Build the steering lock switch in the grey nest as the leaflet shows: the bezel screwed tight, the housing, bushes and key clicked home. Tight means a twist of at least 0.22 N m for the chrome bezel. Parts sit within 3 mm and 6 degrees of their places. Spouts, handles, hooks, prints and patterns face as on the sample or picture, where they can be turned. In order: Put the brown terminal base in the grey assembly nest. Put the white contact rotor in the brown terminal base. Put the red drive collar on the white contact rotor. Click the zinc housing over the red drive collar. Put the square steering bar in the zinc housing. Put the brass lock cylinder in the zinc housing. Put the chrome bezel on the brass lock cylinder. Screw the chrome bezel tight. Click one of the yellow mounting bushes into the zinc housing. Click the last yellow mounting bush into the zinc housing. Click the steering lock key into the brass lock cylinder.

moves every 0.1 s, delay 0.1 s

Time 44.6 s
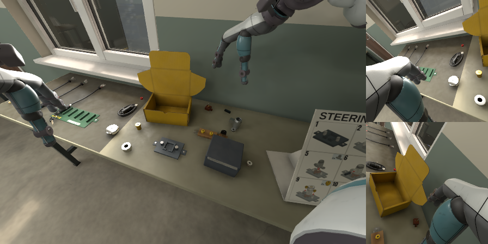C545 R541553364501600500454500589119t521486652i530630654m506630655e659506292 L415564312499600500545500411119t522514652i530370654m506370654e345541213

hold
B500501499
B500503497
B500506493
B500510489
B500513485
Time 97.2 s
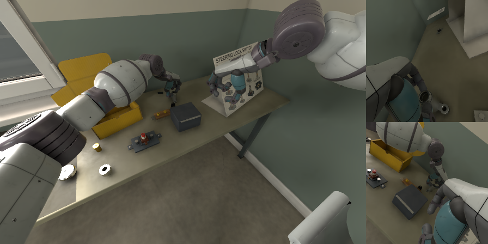C545 R537574351500600501433500574013t524535633i526582635m509554592e662538295 L488614421502600504445504416014t525467634i526420636m509446589e420566298

L492482490500491500500
L487481483500487500500t500496498i500505498m500500499
L484485479500483500500t500495498i501506497
L482487478500481500500
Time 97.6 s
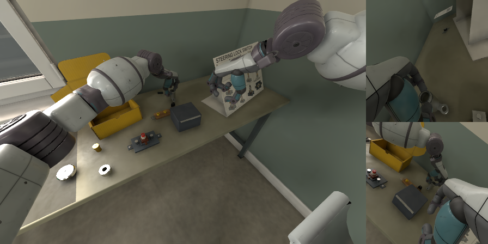C545 R537574351500600500433500574013t524535633i526582635m509554592e662538295 L484608416502600504458504409013t525467634i526420636m509446589e409564293

L482486478500481500500t500494498i501508497m500500498e473491487
L481485478499481500500
L481484477499481500500t500493497i501509497
L483486475499481500500
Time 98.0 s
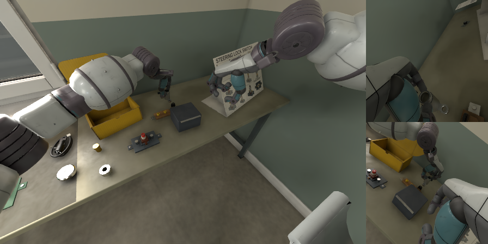C545 R537574351500600500433500574013t524535633i526582635m509554592e662538295 L476603407501600505484505401013t524467634i526420636m509446587e399561288

L486488474499481500500t501491497i502510496m500500499
L488492472499481501500
L489494470499481501500t501490496i502511495m500500499e487495492
L490496468499481501500
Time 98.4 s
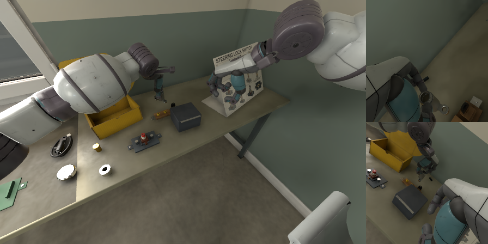C545 R537574351500600500433500574013t524535633i526582635m509554592e662538295 L470598396499600505512505401013t524467634i526420636m509446586e393560284

L491496467499481500500t501489495i502511494m500500499
L492497467498481500500
L493498468498481501500t500488495i502513494m500499498
L494498468498481501500e499501499
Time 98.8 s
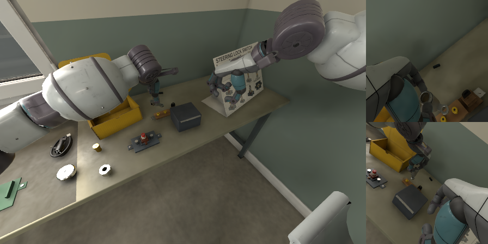C545 R537574351500600500433500574013t524535633i526582635m509554592e662538295 L466596383499600505538505408013t525467634i526420636m509446585e389561281

L495499467498480501500t500487494i502513493e499501499
L495500467498480501500e500501500
L497501467498481500500t501486494i503515493m500500499e499493501
L497501467498481500500e497480502
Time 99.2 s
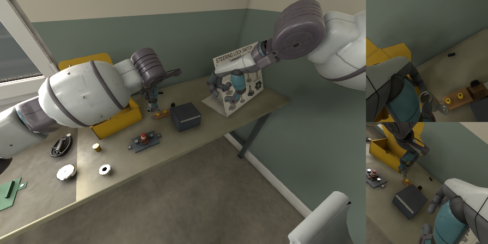C545 R537574351500600500433500574013t524535633i526582635m509554592e662538295 L464596369497600504562505422014t524467634i526420636m509445584e388561280

L497500467499481501500t501484493i503516492m500500499e497471503
L497499466498481501500e498468504
L496498466498481500500e499467504
L495496467498480500500t502483492i503517491m500500499e500460504
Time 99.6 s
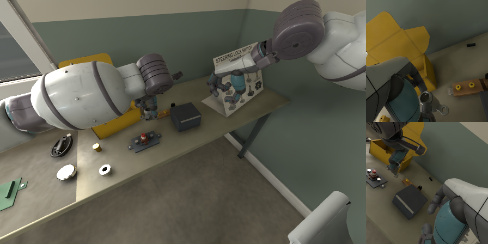C545 R537574351500600500433500574013t524535633i526582635m509554592e662538295 L462596356497600504581505441014t524467634i526420636m509445583e386549280

L495495467498480500500e501451503
L496494468498481500500t502482492i504518491m500500498e501448501
L496496471498484500500e504456501
L497504480498488500500t501481491i503519490e504469501
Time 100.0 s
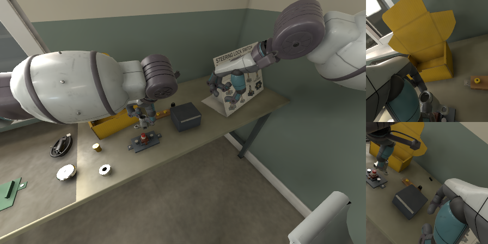C545 R537574351500600500433500574013t524535633i526582635m509554592e662538295 L460595342496600503593505465014t524467634i527420636m509445581e386531281

L498511488497493500500e505480502
L499509495498497500500t502480491i503520489m500500499e505488502
hold
Lt502478490i504521488
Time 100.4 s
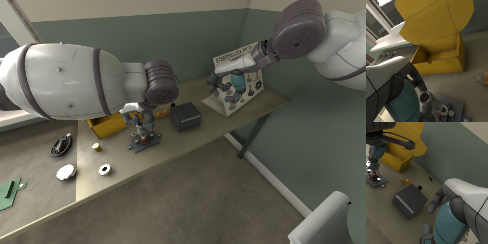C545 R537574351500600500433500574013t524535633i526582635m509554592e662538295 L459598338496600502596505473014t524467634i527420636m509445580e387525281

L501500500499500500500
L500500500500499500500
L499502500502498499500e500495499
L498503500504497498500e498492497
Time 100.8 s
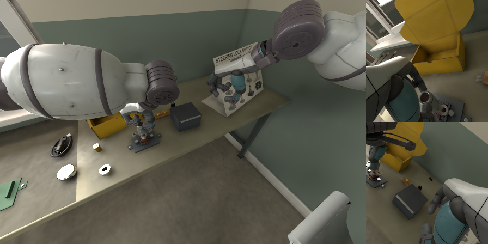C545 R537574351500600500433500574013t524535633i526582635m509554592e662538295 L459598338496600501596505474014t524467634i526420636m509445580e387525281

L498504500504497498500e498491497
L499505499503498499500e499490498
L500505500e502489500
L500504500e502489500
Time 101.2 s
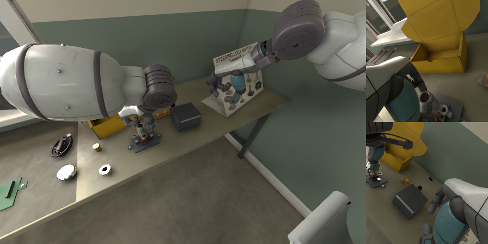C545 R537574351500600500433500574013t524535633i526582635m509554592e662538295 L458600338498600506597504477014t524467634i526420636m509445580e387521280

L500505500e502489500
L500504500e504490501
L500505500e504489501
L500505500e504489501
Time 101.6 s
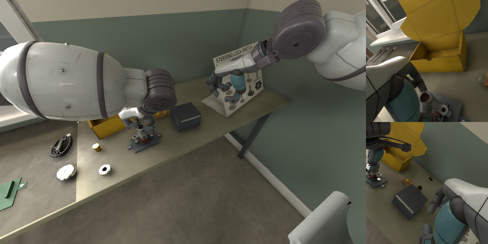C545 R537574351500600501433500574013t524535633i526582635m509554592e662538295 L458602338498600506597504477014t524467634i526420636m509445580e389517281

L500505500e505488501
L500504500e505489501
L500505500e503494501
L500505500
